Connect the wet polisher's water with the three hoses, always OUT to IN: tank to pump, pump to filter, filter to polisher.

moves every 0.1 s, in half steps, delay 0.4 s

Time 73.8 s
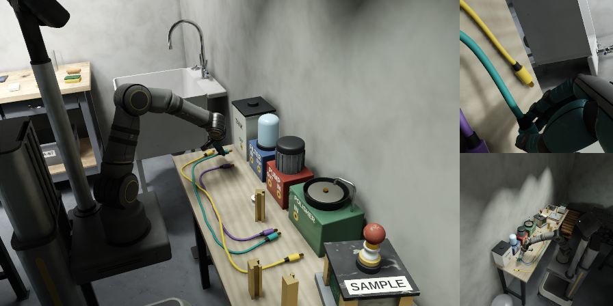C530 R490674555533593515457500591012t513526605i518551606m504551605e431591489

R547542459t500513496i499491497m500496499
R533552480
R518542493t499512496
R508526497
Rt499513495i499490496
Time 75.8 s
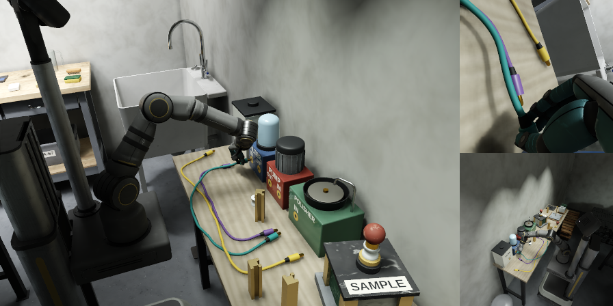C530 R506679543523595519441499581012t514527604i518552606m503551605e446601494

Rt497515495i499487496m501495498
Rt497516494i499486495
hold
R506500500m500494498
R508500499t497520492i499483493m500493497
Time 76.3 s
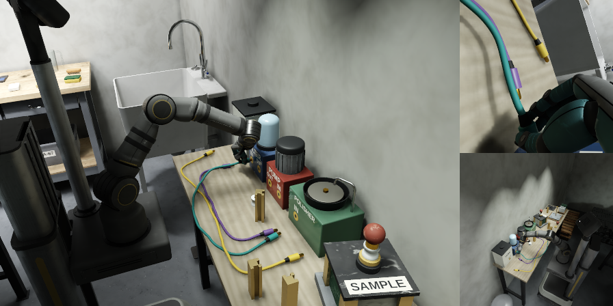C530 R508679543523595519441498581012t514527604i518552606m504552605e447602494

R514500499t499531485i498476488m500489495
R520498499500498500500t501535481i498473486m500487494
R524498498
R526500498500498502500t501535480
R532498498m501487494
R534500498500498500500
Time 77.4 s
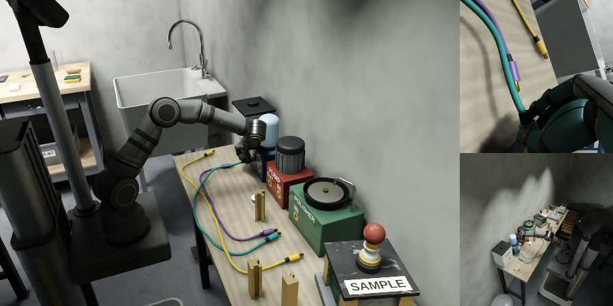C530 R512679543521596519438497579010t516531603i519555606m503553605e451606495

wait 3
R512498497t500526486i497473488m501487494
R504498498t500522489i497475490m501488495
R494498498t499519491i497477491m501489496
R488498499t499518492i498479492m500490496
R490498499t499517493i499481493m500491497
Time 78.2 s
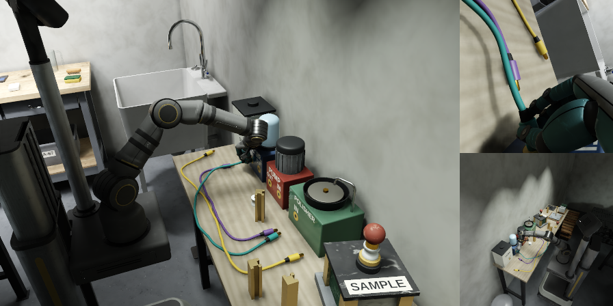C530 R512679543520596519438497578010t517532603i520555606m503554605e452606495

Rt501517493i500483494
Rt501517493i498484494m501493497
Ri498485495m501494498
Rt501517493i499486495
Rt501517494
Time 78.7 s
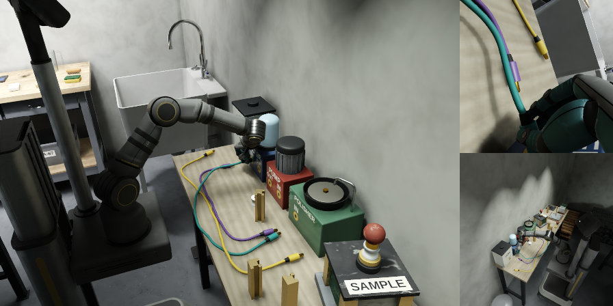C530 R511679543522596519439498580011t515529604i519553606m503552605e450604495

Rt501509497i500493498m500497499
Rt500501500i499500500m500500499
Rt500499500i499501500m500501500
Rt500499500i500502500m500502500
Rt500499500i500502500m500502500
Rt501498500i500503500m500503500
Rt500492500i500507499m500507500
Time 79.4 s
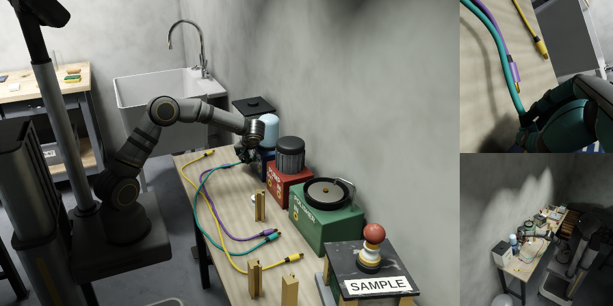C530 R510679543522596519440498580015t514527604i517555606m503554605e449604495

Rt499492500i500506499m500506500
R500500498i500503499
hold
hold
hold
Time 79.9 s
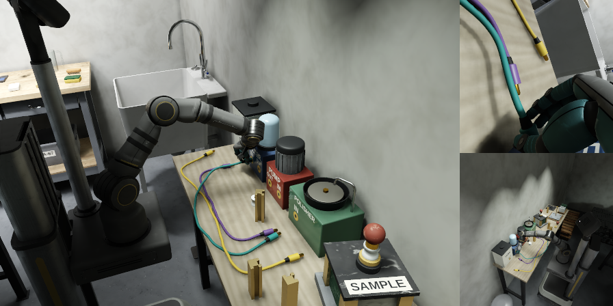C530 R510679543522596519439498580027t514521604i517561606m503560605e449604495

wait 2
R494488496
R481470493
R464450494500506498500
R442438502502514496500
R425448517501526492500
R412470534503534490500
R413498540503536490500
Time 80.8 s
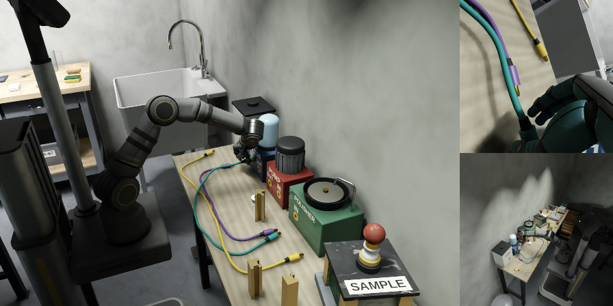C530 R509677543522596519439498580031t513518604i517561605m503561605e447601494

R418522538503530492500
R440530526502520496500
R463524515
hold
hold
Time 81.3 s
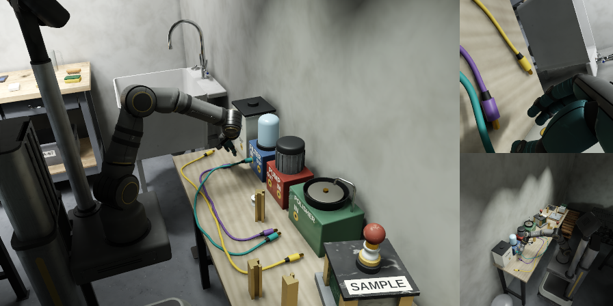C530 R494670548531594516455500589031t513518604i517561605m503561605e431590486

hold
hold
R502520502500502500500t499502500i500498500m500498500
R502540504t500504500e506512526
R502556504500504500500t500501500
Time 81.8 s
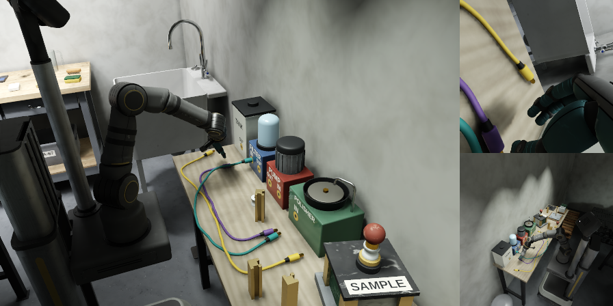C530 R488674550533593514461500592031t513518604i517561605m503561605e429589485

R502560504t500505499i500498499m500498499
R500552504500500500500t500499500i501500500m501500500
R500544506500496500500
R498534506500492500500i500501501
R499526508500492500500
R498516506m499500500
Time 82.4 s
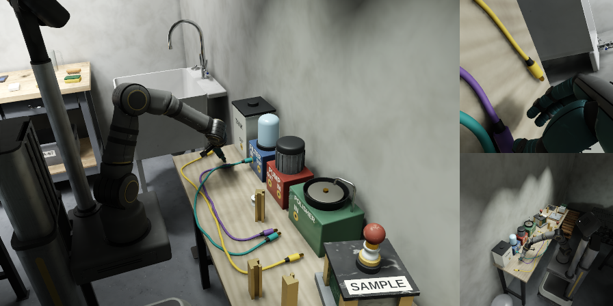C530 R488682551533593514462500593024t513522604i517558605m503559605e431592490

R500510504500496500500
hold
hold
hold
Rt500503500i500497500m500497500
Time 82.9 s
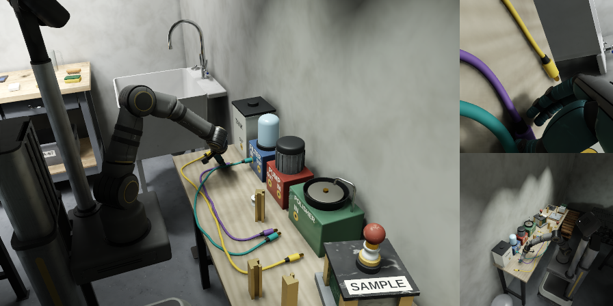C530 R488688553532593515458500591027t513520604i518559605m503559605e433594493

Rt500505500i500495500m500495500
Ri500494500
Rt500504500i500494500m500495500
Rt500504500i500494500m500495500
Rt500504500i500493499m500495500
